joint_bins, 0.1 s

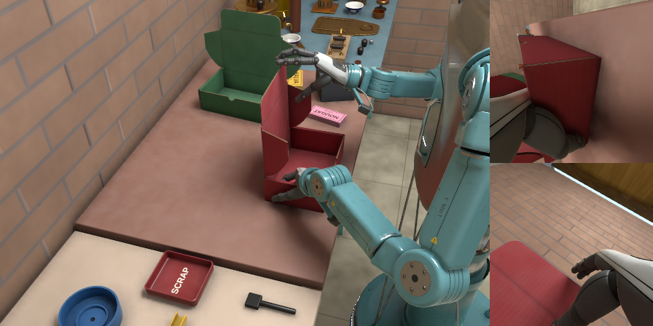R joints 5 22 -40 128 112 32 -107, 469 -64 250, 89 25 -38, 37 11 92, 96, tips 15 -12 123, 21 106 124, 4 106 125. L joints 13 32 -41 112 21 -40 -60, 454 104 23, 76 8 -65, -1 99 11, 3, tips 15 -35 124, 21 -53 126, 4 -53 125. Torso joints 304. Base. Camera 215 942 849, 28 -72 -64, -95 -32 -5

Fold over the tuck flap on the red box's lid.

127 126 129 123 120 126 135 255 128 128 128 128 128 128 128 128 128 128 128 128 128 128 128 128 0 128 128 128 128 128 128 128 128 128 128 128 128 128
